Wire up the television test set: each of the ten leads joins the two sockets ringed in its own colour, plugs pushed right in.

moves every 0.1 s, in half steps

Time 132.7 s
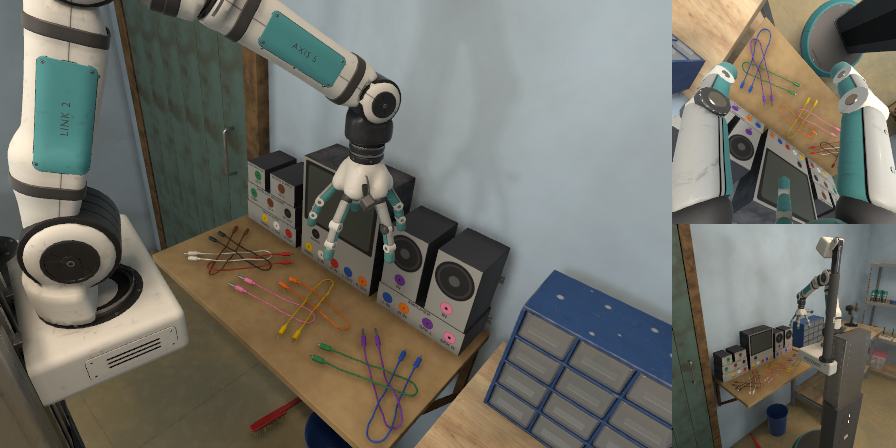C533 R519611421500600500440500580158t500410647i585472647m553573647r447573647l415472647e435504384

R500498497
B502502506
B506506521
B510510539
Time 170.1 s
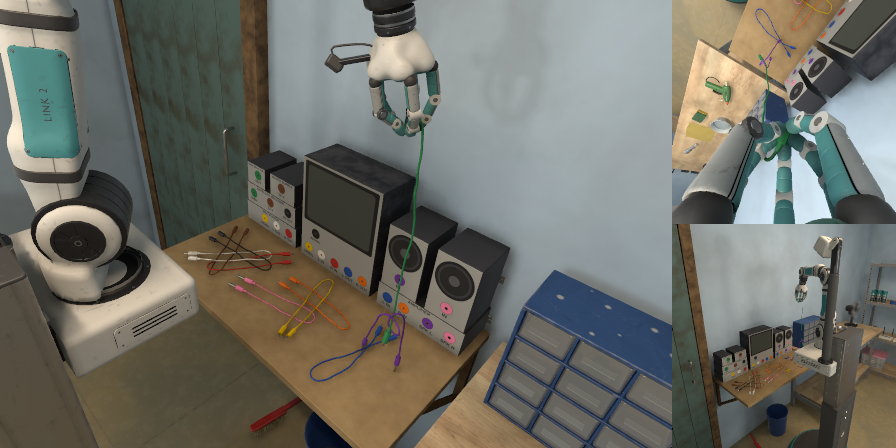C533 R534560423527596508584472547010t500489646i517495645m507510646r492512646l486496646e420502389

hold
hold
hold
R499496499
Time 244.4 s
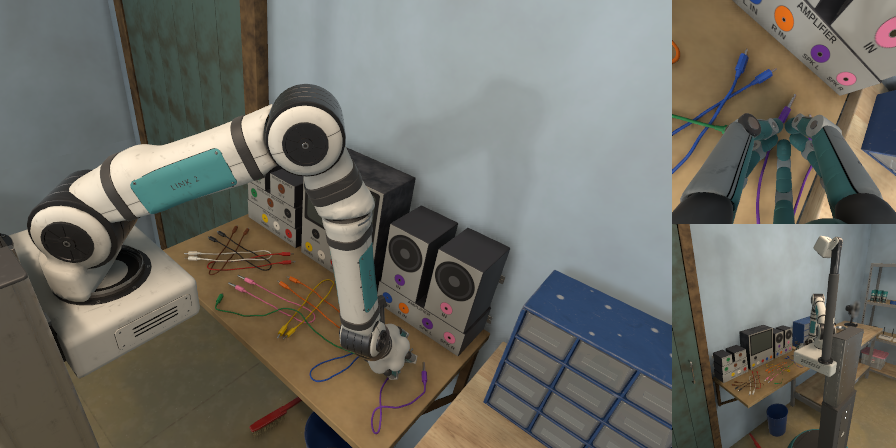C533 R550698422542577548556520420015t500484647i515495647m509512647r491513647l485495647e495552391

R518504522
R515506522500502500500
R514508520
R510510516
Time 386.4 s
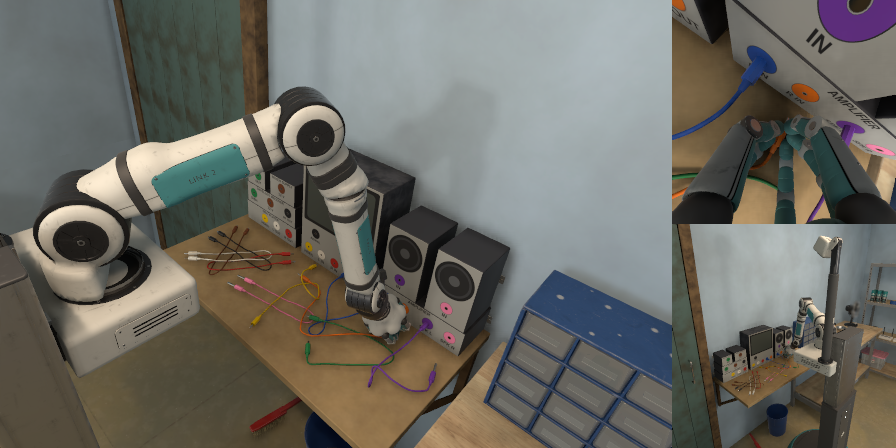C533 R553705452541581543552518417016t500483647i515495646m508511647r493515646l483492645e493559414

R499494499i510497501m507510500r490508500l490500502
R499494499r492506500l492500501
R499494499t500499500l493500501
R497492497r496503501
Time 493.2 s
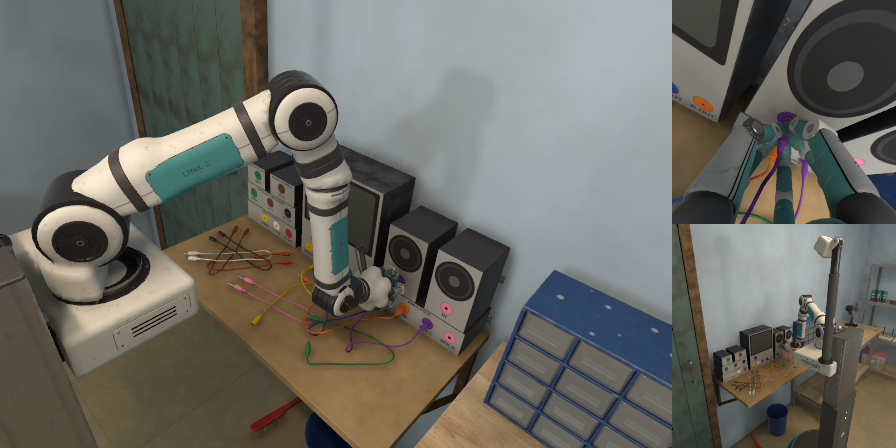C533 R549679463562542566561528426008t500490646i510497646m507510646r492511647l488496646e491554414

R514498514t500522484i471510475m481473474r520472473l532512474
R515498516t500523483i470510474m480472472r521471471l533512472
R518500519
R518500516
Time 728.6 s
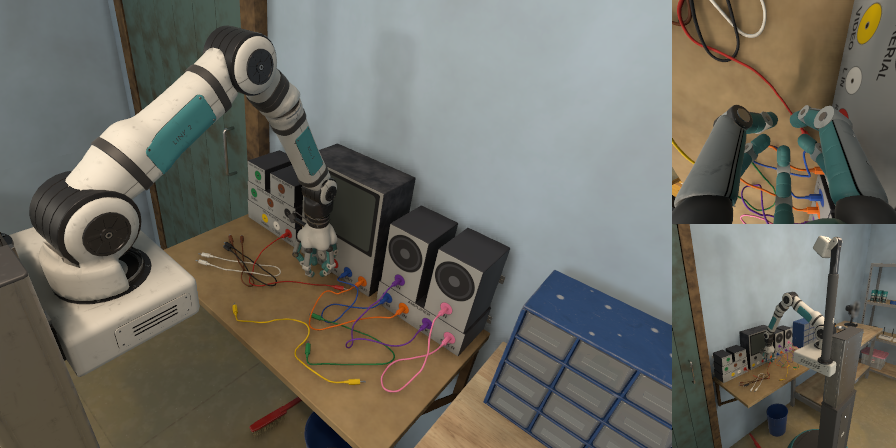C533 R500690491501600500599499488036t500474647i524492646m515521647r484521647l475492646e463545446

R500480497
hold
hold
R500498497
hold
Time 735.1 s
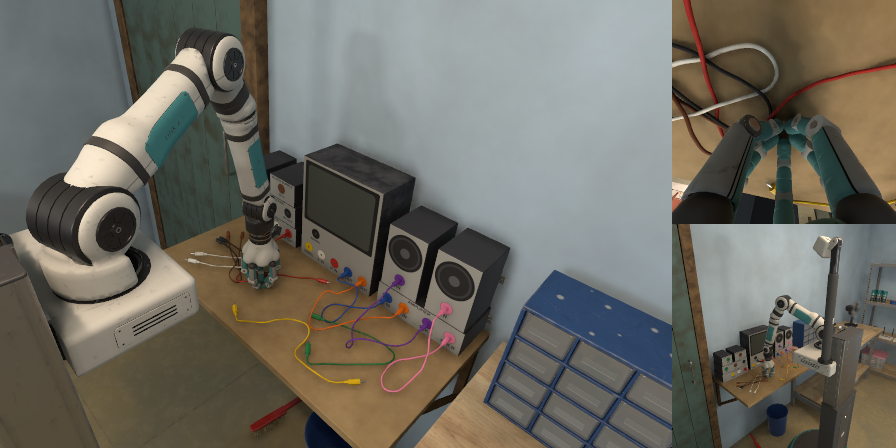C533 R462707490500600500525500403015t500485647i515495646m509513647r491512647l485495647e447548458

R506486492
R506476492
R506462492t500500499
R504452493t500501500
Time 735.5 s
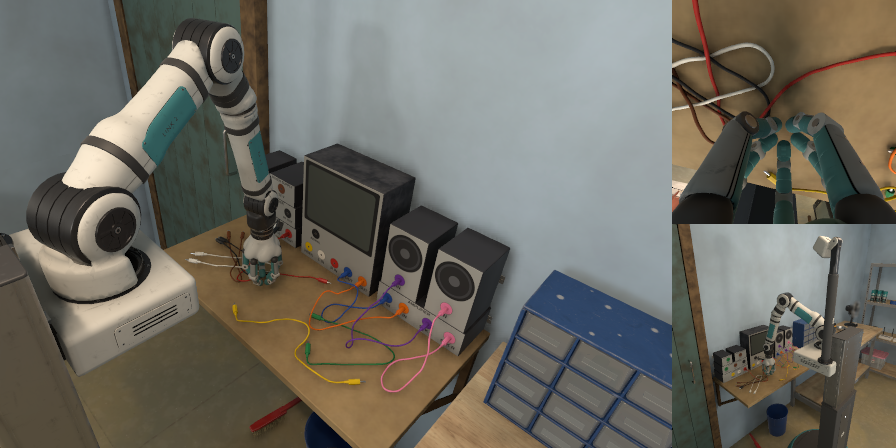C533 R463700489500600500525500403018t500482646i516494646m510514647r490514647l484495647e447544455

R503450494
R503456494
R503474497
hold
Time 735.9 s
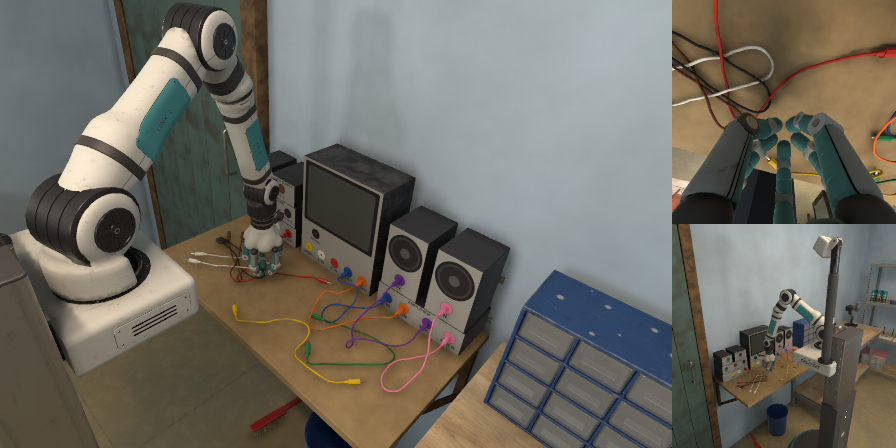C533 R464693488500600500525500403018t500483647i517494646m510514647r490514647l484495647e446537451

R500498497
hold
hold
R501498499501504499500t500501500i499501500m500499500r501499500
R504498499506508497500
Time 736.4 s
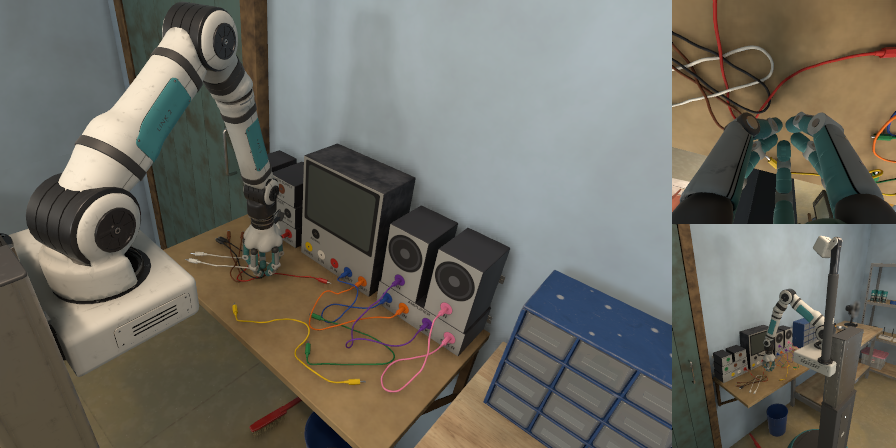C533 R464693488500600501524500403018t500483647i516495646m510514647r490514647l484495647e446537451

R511498500516518493500
R518496502524528491500i499500500
R520496500523526492500
R517498500519522493500
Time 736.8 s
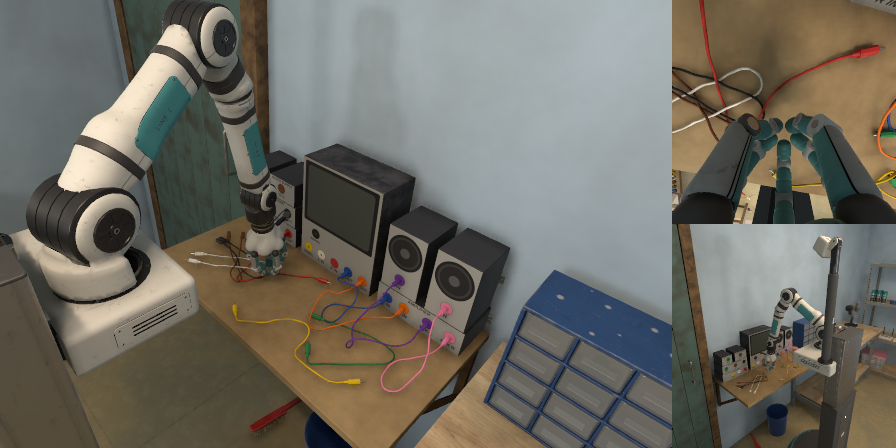C533 R467693489507599514508513401016t500484647i515495646m510513647r491513647l484495647e447535449

R514498503517520495500
R514498503516518493500
R517498503516518490500
R518498502514520486500
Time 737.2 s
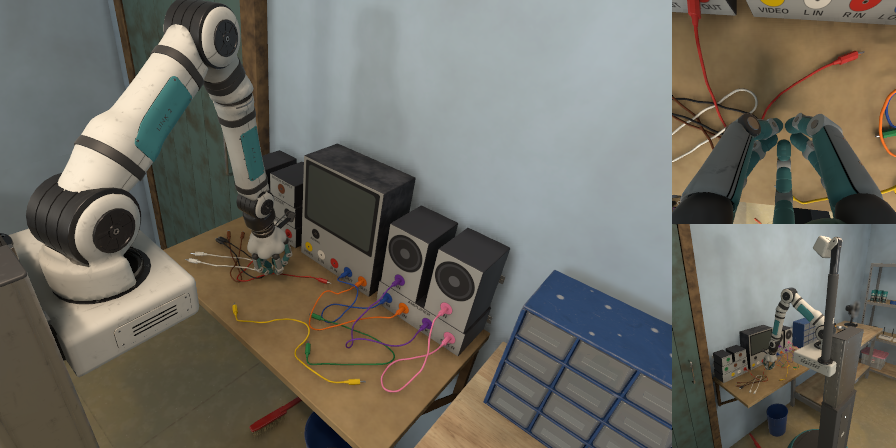C533 R471693491515596525495526403016t500484647i515495646m510513647r491513647l484495647e447535449

R520498503513520482500
R523498506510518476500
R523500506503516472500
R523500506498516469500
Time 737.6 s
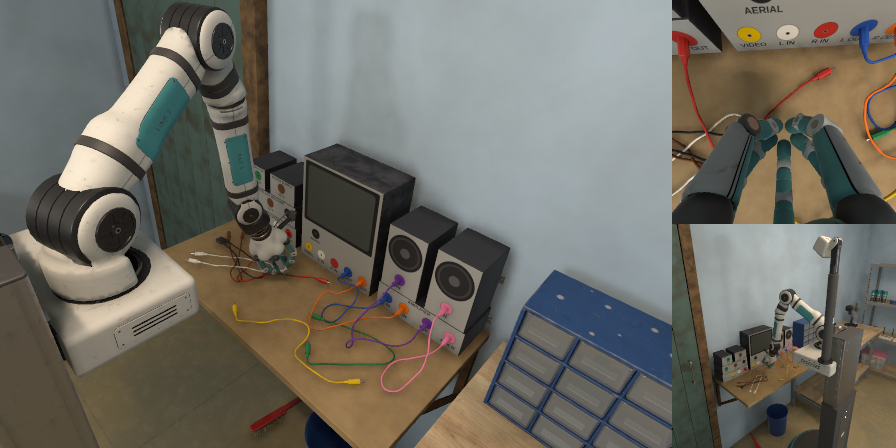C533 R476693493535590528487534407016t500484647i515495646m510513647r491513647l484495647e444538452

R522500509495516466500
R522502509489518466500
R524504510485522467500
R527506513482526470500
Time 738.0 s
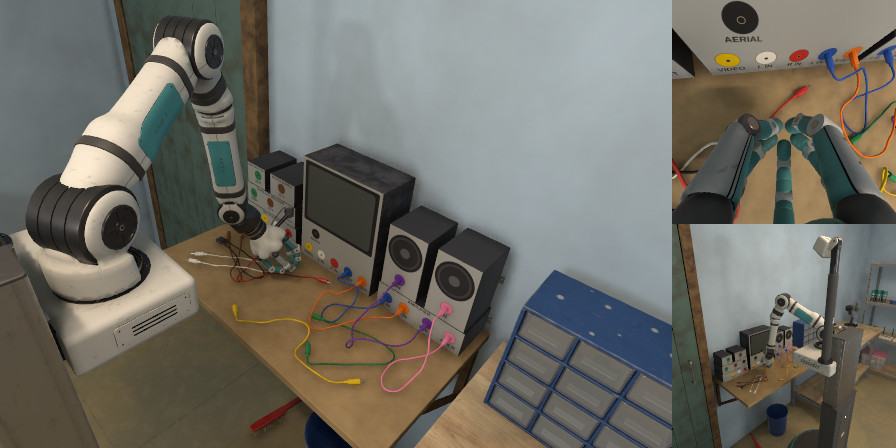C533 R482693495559579515482531407016t500484647i515495646m510513647r491513647l484495647e437545460

R527510516481530474500
R524512516485528481500
R520514515489524488500
R514510509494518494500
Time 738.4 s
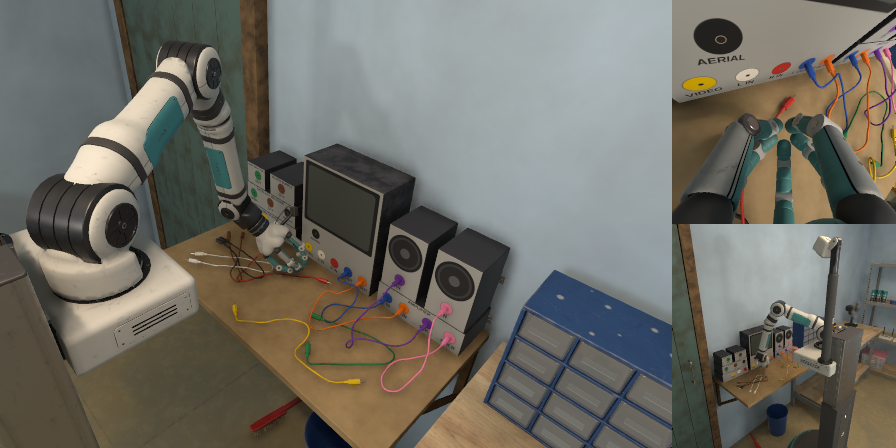C533 R488696499571570492467523409016t500484647i515495646m510513647r491513647l484495647e434557467

R506506503497510497500
R501502499
hold
hold
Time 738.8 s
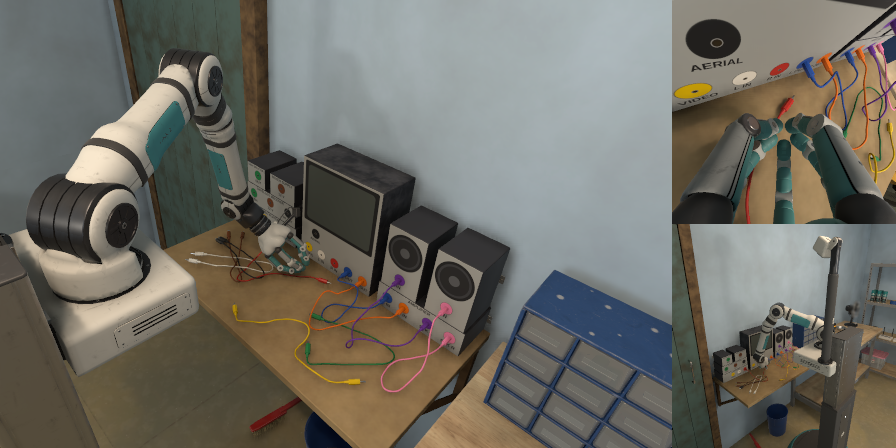C533 R489697499571569488463522410016t500484647i515495646m510513647r491513647l484495647e434560468

hold
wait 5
R513498496
R524498493
R530500494
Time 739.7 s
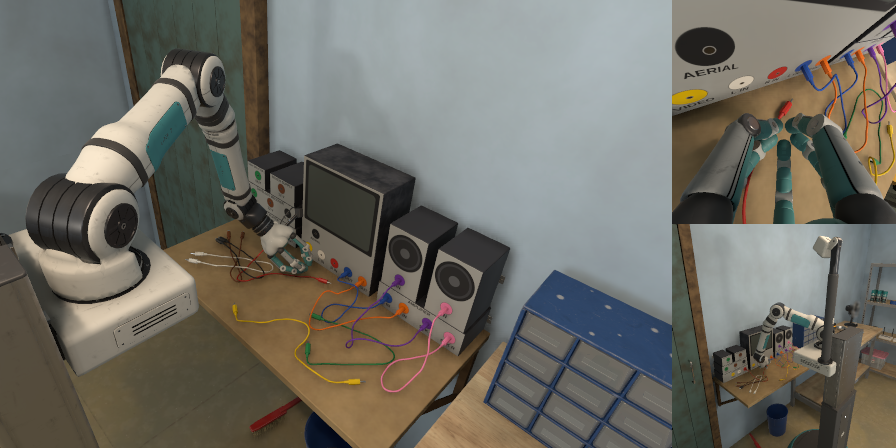C533 R491697499571569488463522410016t500484647i515495646m510513647r491513647l484495647e436560467

R528502495
R530504494
R531506492501500501500
R531506492
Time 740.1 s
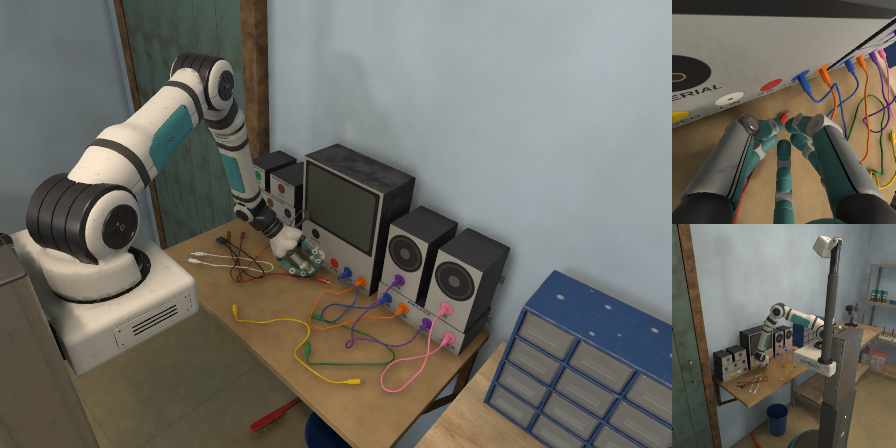C533 R498698498571569488463522410016t500484647i515495646m510513647r491513647l484495647e441561467

R528506492
R524508493
R520510495
R513512496
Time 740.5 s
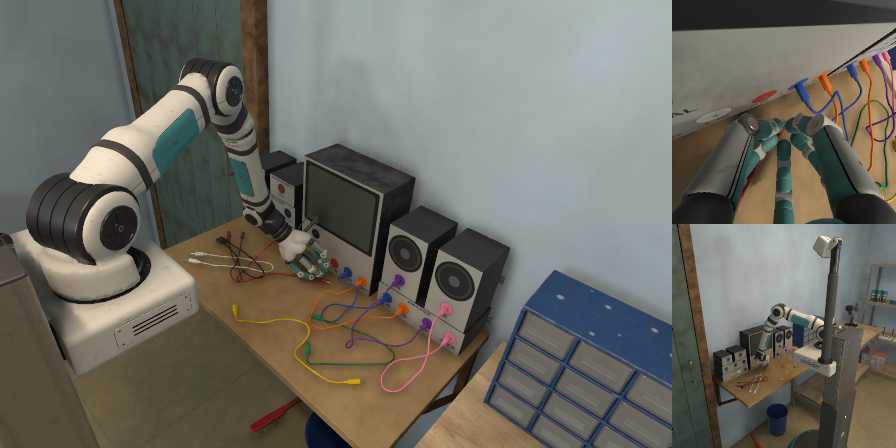C533 R504700497571570488463522410016t500484647i515495646m510513647r491513647l484495647e445563466

R507512496
R503514497
R501514499
R500514497
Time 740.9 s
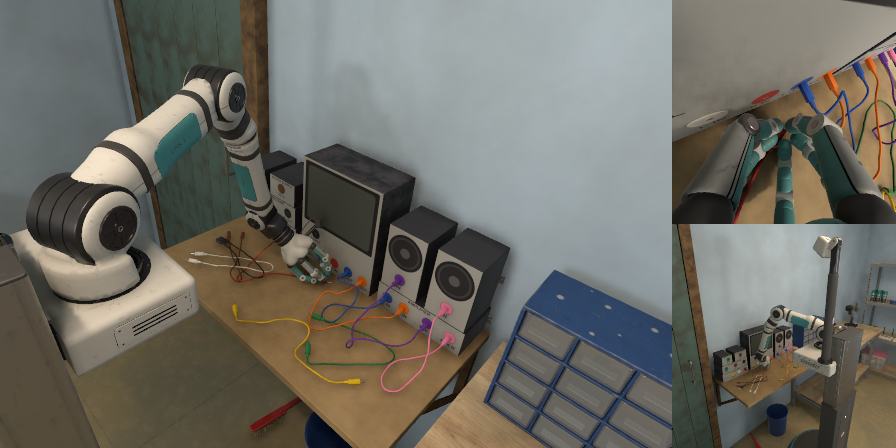C533 R505703497571569488463522410015t500484647i515495646m510513647r493513646l486494646e446566467

R499516496
R500514497r496499501
R501512496l496503502
Rr494499501l495504503
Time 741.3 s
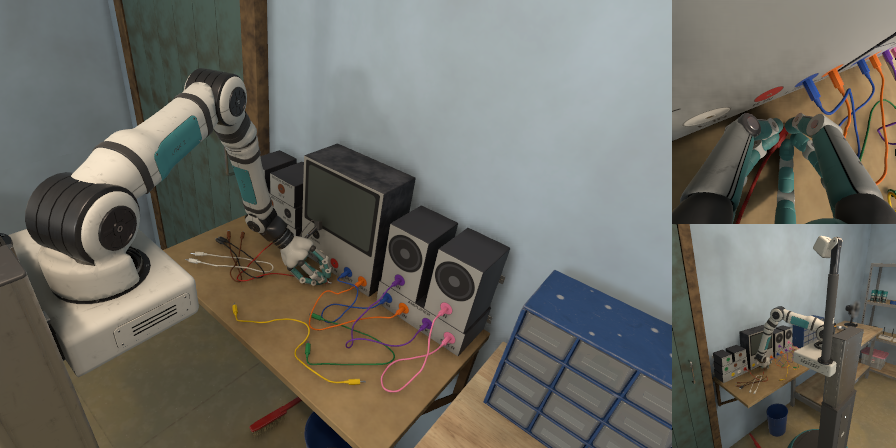C533 R505706497571569488463523410015t500484647i515495646m510513647r495514646l489492644e446568467

Rl493504503
Rr493499502l492504504
Rr492499502l491505504
Rr491499502l490505504
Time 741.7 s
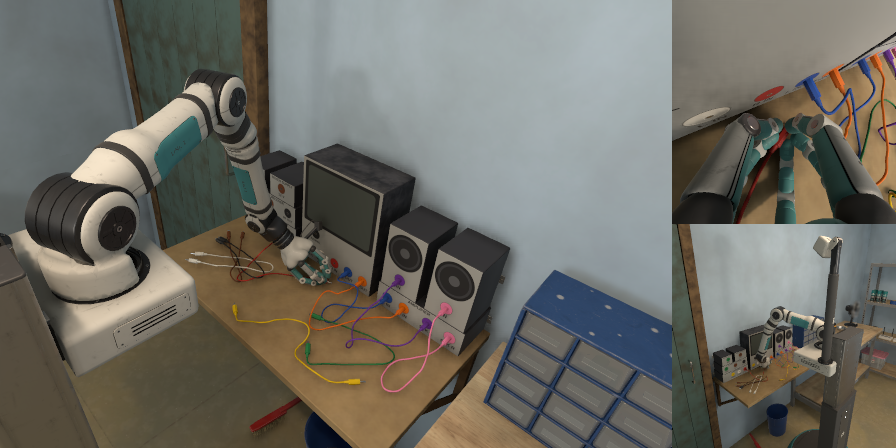C533 R505706497571569488463523410016t500484647i515495646m510513647r495514646l488492646e446569467

R500508494r490499502l491506503
R500510494
Rr489499503l491507503
R500510494r488499503l490508503
Rr487499503l489508503
Rr486498503l489509503
hold
Rr485498504l488510503
Rr484498504l488511503
R499504496r483498504l487511503
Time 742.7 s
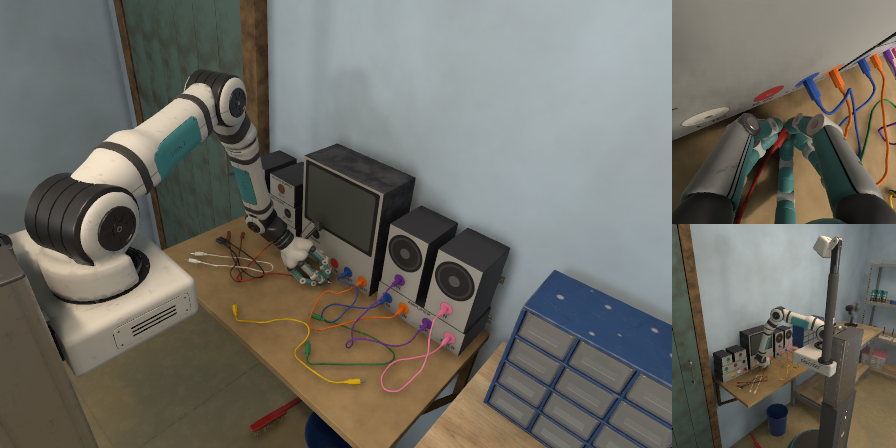C533 R505706497571569488463523410016t500484647i515495646m510513647r494514646l487491646e446569467

R499498496l487512502
R496490493r483497503l488513502
R493480490l490513501
R492470489500490500500r488495500
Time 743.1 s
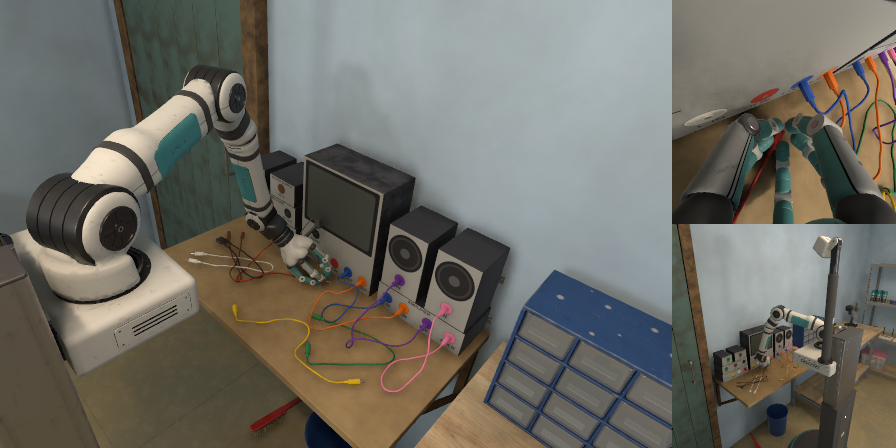C533 R504703497571569488463523410021t500484647i515495646m510513647r484516650l476495650e445566467

R493464490500478500500l499511498
R495466489500468500500r497490496l505511496
R495472486500462500500r499488495l508511495
R493480487501458499500r501487495l510511495
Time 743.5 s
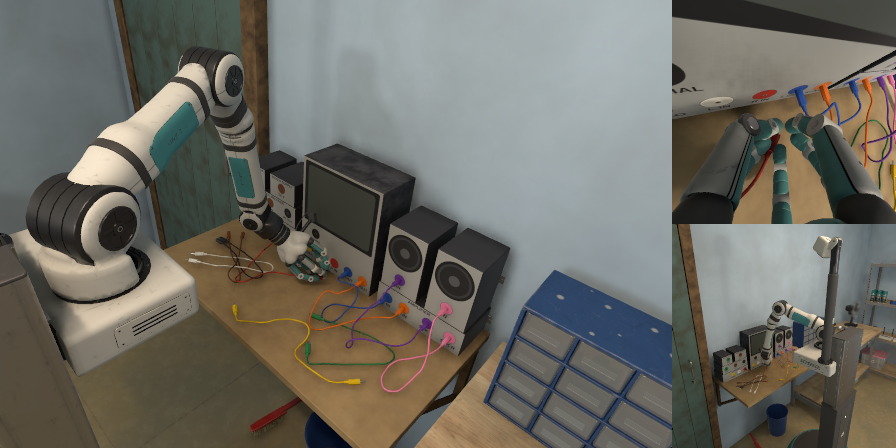C533 R503696495572569504484522404024t500484647i515495646m510513647r480518650l472497650e446556463

R492488489501458499500r503486494l513510494
R495494489500458500500r504485493l514510493
R496494490500458500500r505485493l515510493
R497496491501458499500r506485493l515509492
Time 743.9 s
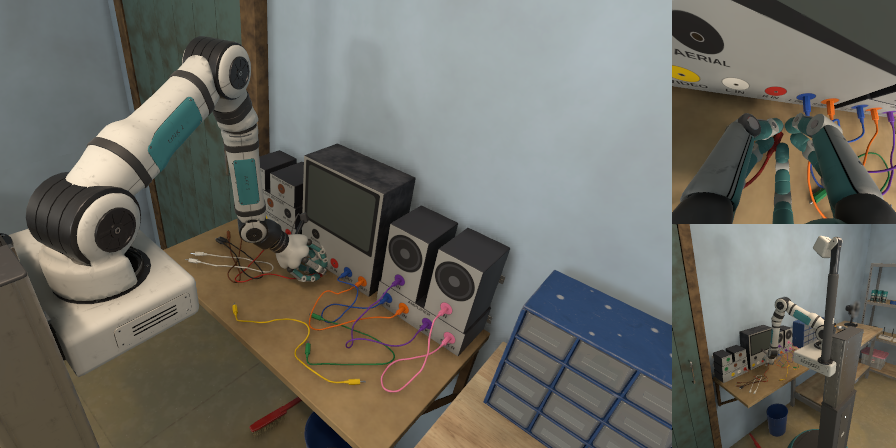C533 R501695494567569527515522404020t500484647i515495646m510513647r485517649l478496649e450552458

R501496496501456499500r505484493l515508492
R506500503500456500500r503484493l513508492
R513502510500460500500r501485493l512509493
R522504517501468499500r500485493
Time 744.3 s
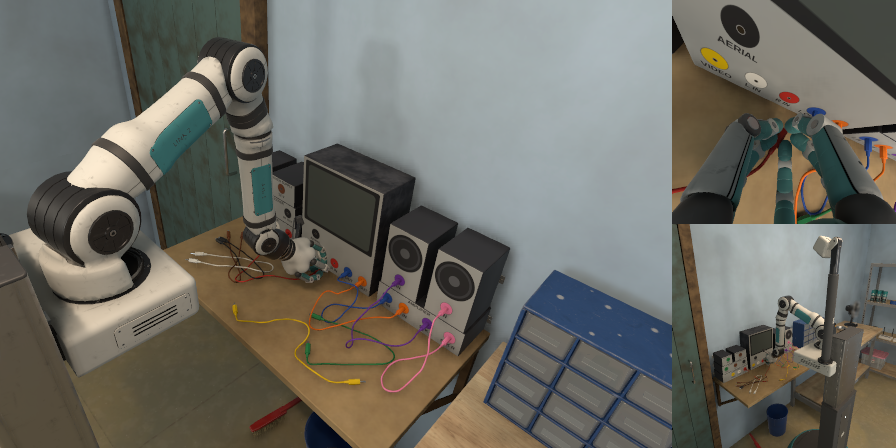C533 R502695496556569547545522413017t500484647i515495646m510513647r491514647l486493646e459551453

R526506522501478499500l508512494
R518504516501488501500
R508500509501494501500l505513495
Rr499485494
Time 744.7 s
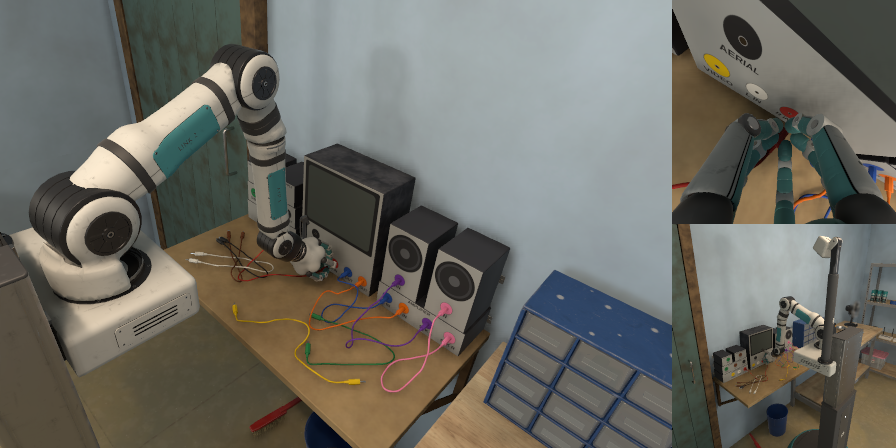C533 R506696500550568553554523419016t500484647i515495646m510513647r491514647l488493646e463553451

Rl504514495
hold
Rl503515496
Rl503515496
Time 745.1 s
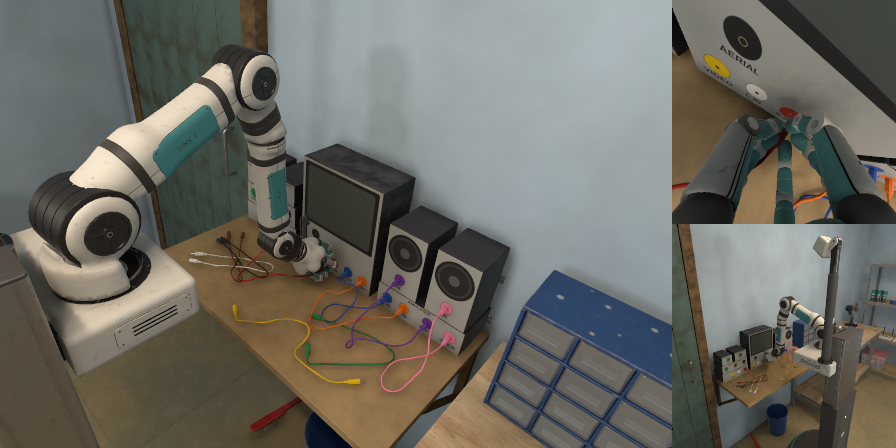C533 R506696500550568553554523419017t500484647i515495646m510513647r491514647l487493646e463553451

Rr499484493l502515496
hold
Rr499483493l502516496
hold
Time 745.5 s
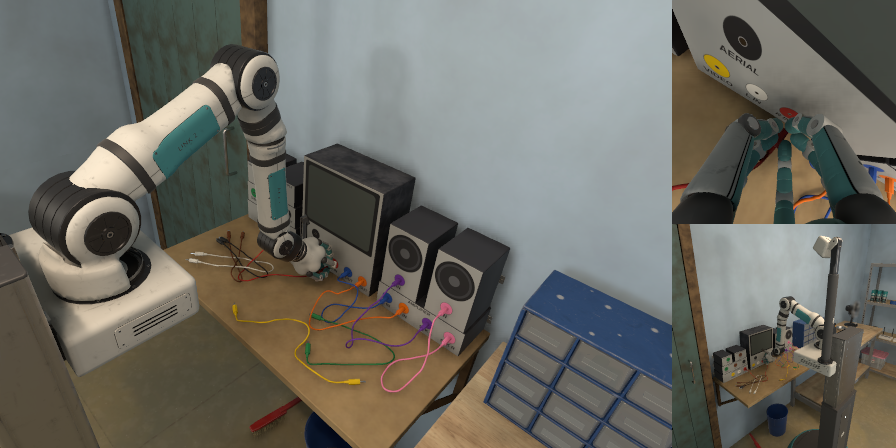C533 R506696500550568553554523419017t500484647i515495646m510513647r491514647l486493646e463553451

Rl502516495
Rl502516495
Rr499482492
Rl503516495
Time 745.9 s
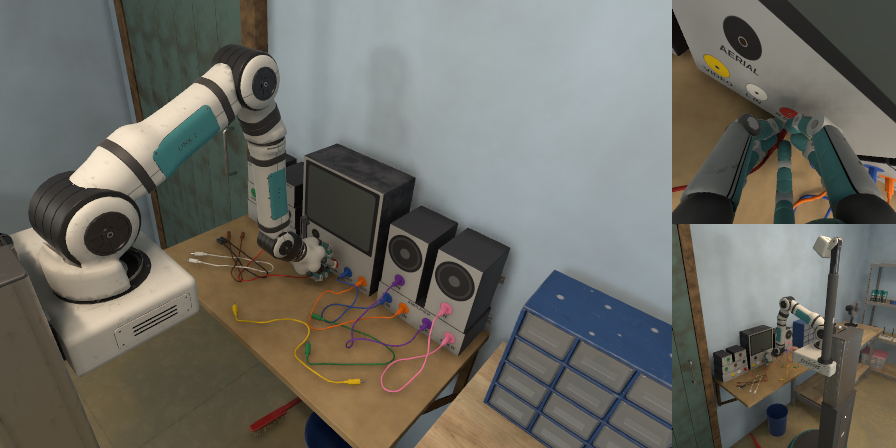C533 R506696500550568553554523419017t500484647i515495646m510513647r490514647l484494647e463553451

hold
R501498499500498500500r500482491l504517494
R503498497501488499500r500481491
R503498497501480499500
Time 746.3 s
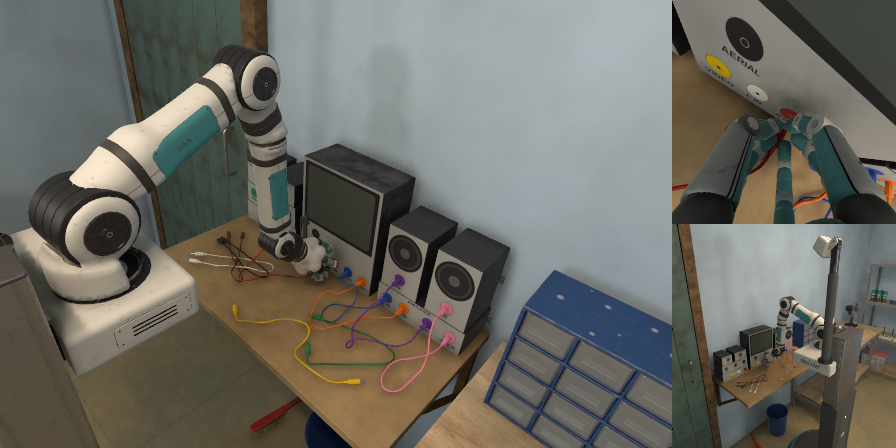C533 R506696500548568555558523421017t500484647i515495646m510513647r490514647l484494647e465553450

R504498499501480499500l505517494
R506498503501486499500r500481490
R507498504501492499500
R507498504
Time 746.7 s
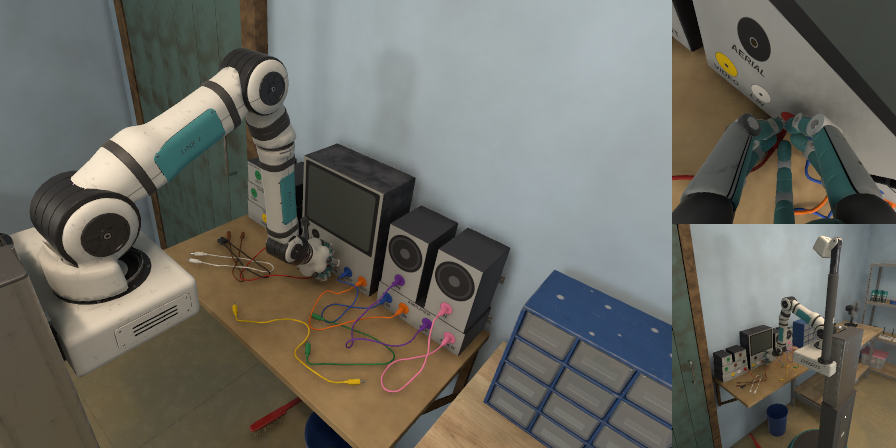C533 R507696501543567561566523428017t500484647i515495646m510513647r490514647l484494647e468554448

R506498503r500480490l506518494
R506498503
R504498501
R504498501
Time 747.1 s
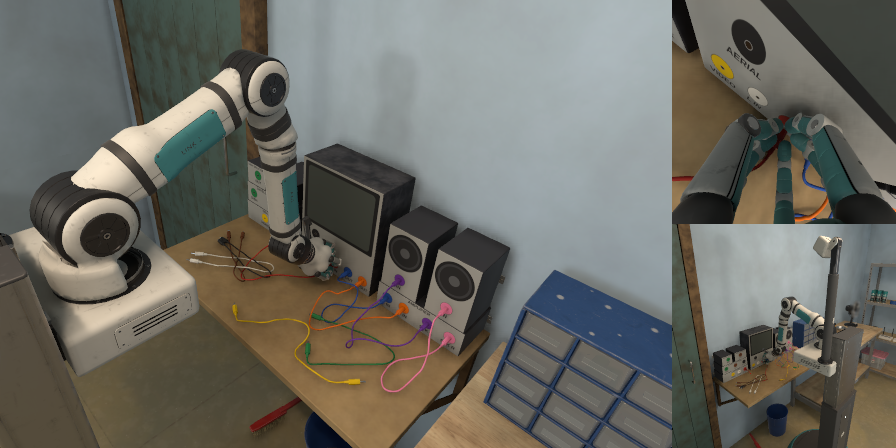C533 R509696502543567561566523429017t500484647i515495646m510513647r490515647l484494647e468554448

Rr500479490l506518493
Rr501479489
R500496500500500500500
Rr501478489l507518493
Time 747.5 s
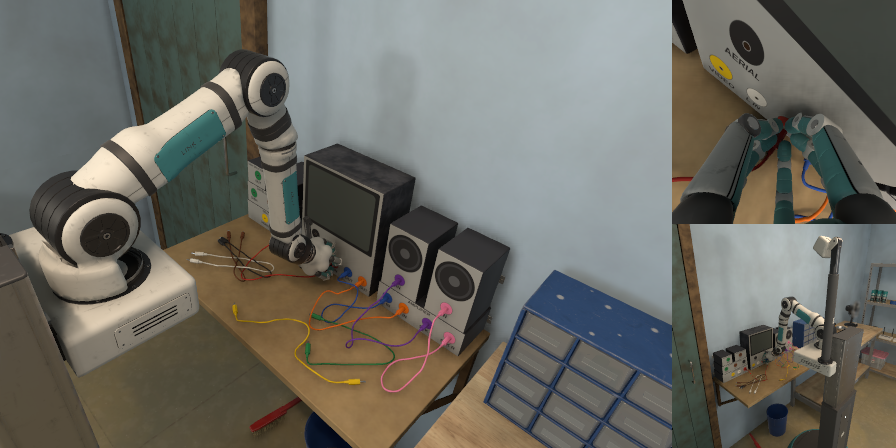C533 R509696502543567561566523428017t500484647i515495646m510513647r490515647l484494647e468554448

hold
hold
R500498497507500496500l507519493
R499498496513500490500r501477488l507519492
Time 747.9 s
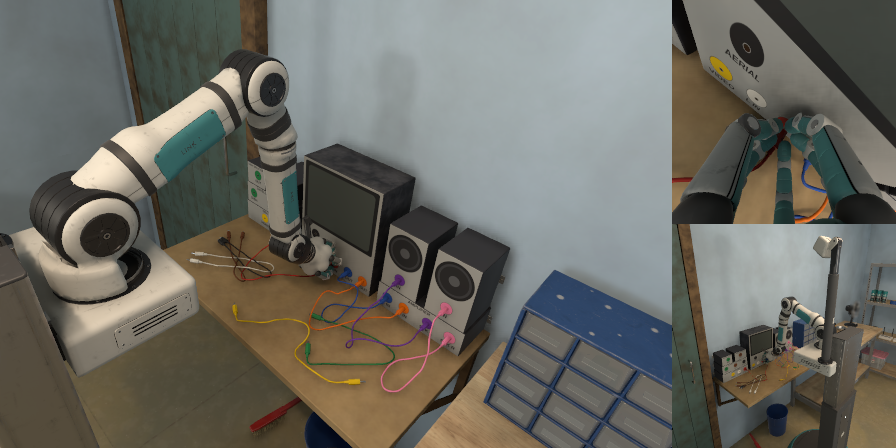C533 R509696502543566562566523429017t500484647i515495646m510513647r490515647l484494647e468555448

R497498494516500488500r502477488
R497496494516498488500r502476488
R500496497513498490500r502476487
R501498499510500493500
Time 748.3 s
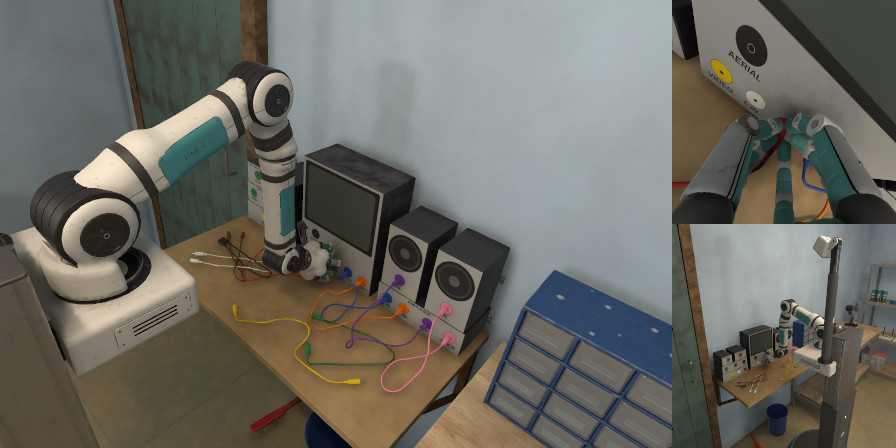C533 R508695502548555568569525432018t500484647i515495646m510513647r489515648l484494647e470560449

R504496501507500496500r503475486
R507496504r504475486
R508496506l508520491
R506496506r505475485
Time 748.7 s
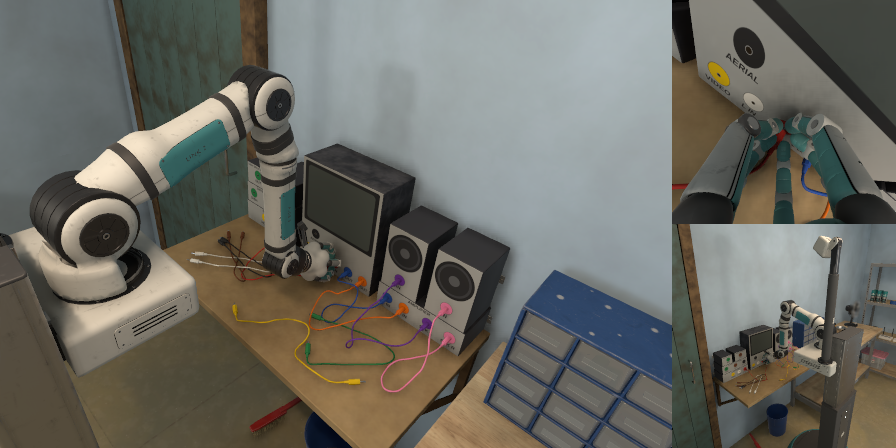C533 R509695502549553570569526432018t500484647i515495646m510513647r489515648l484494647e471561450

Rr505474485
R506496503
R506496503r506474484
Rl509521490
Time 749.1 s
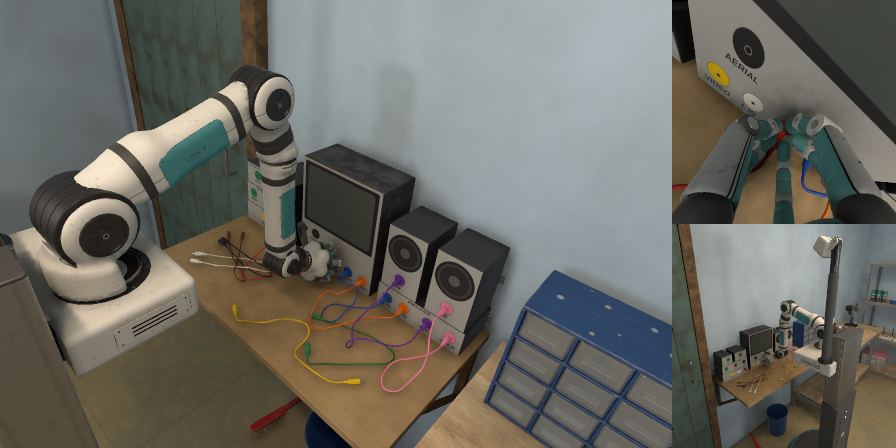C533 R509695503549553570569526432018t500484647i515495646m510513647r489515648l484494647e470561450

Rr507473484
Rr507473483
hold
Rl509521490
Rt500502500i499500500m499499500r505484491l505512495
R503498500504506496500t500506500i496501500m497496500r503494497l502504499
R501500499507512493500t500498500i502500500m501502500r502497498l500502499
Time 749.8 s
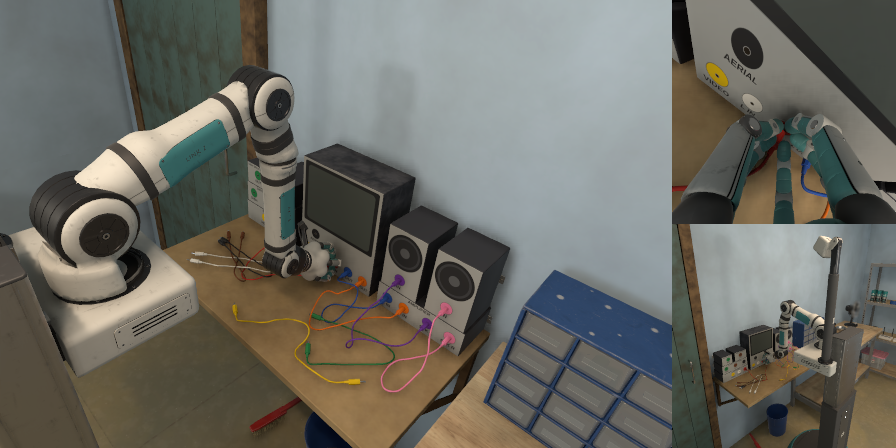C533 R509695503550552569568526431015t500486647i514495647m509512647r489515647l484494647e470562450

R500500497509514492500t500493500i506498500m503505500r499500498l497502499
R499498496510514493500t500488500i510497500m506509500r495504498l492501499
R499498496510512493500t500488500i511496501m507510500r492508499l488500499
R499498496507510493500i508497500r492509499l487499499
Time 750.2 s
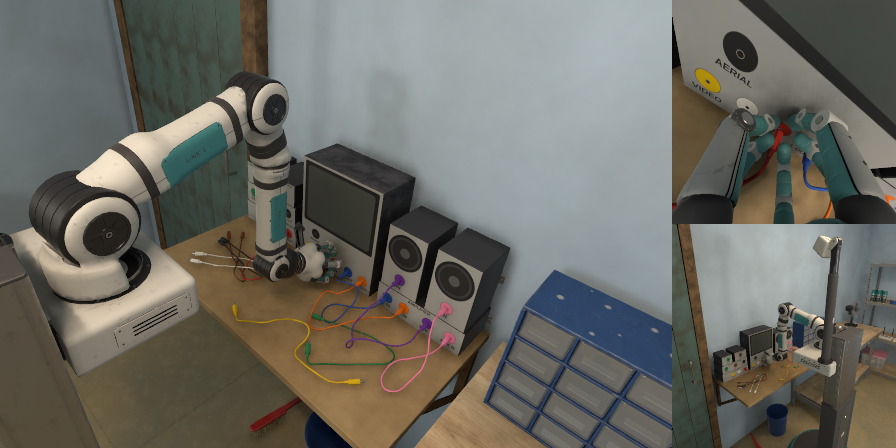C533 R510695503560544567562527427030t500476647i521493646m513518647r487518645l479493645e467566454

R499496496503506497500i507498501r495506501l488499500
R499494496r499503501l492500500
R499494496i505499500l500499501
R499496496i504499501r501500501l504499501
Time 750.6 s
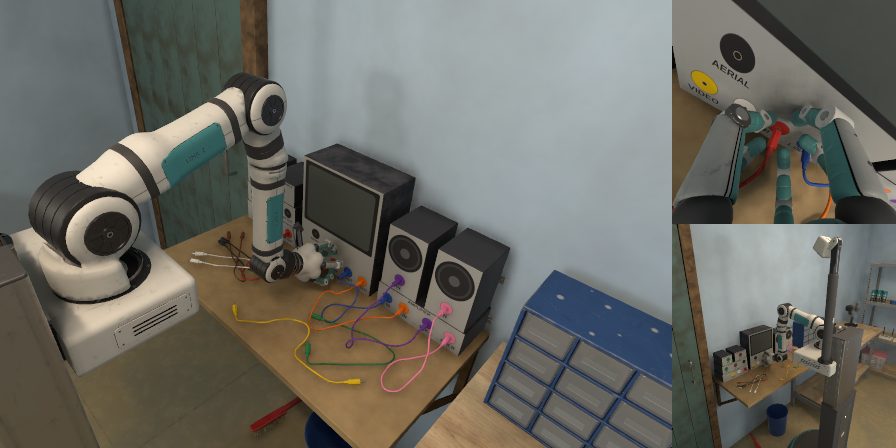C533 R509694502562542566561527425041t500472647i527491646m517523647r482524646l468492645e466566455

R497500494
R497504494
R496510496i499500500
R497516497
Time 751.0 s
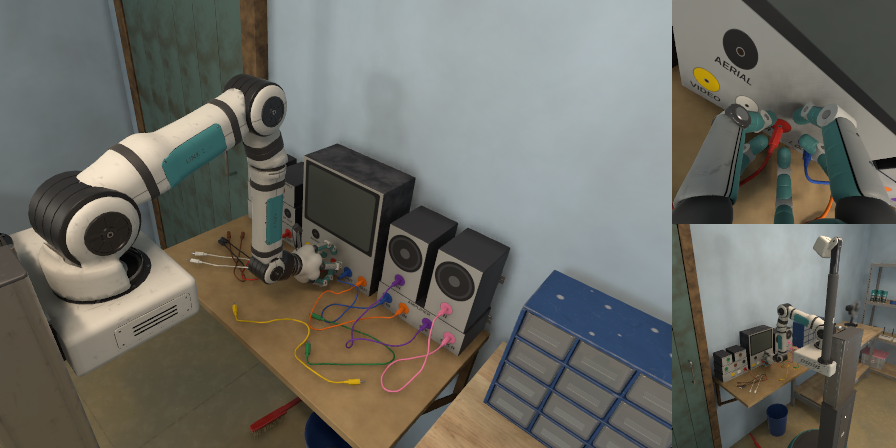C533 R508696502562543566561527425041t500472647i529491647m517523647r483524647l472491646e466567455

R499516499
R499514499t500502500i498501500m499499500r501498500
R499510499t500502499i498501499r501499499
Rt500507497i491503496m495493496r506492496l508503497
